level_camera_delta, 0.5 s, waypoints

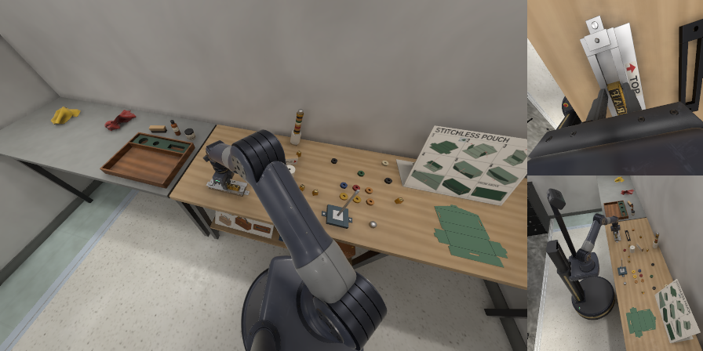R -177 705 474, -1 100 0, 26 0 97, 30. Base. Camera 745, 0 80 60, 100 0 0

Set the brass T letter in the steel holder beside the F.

R514459500500506500510 B500500500
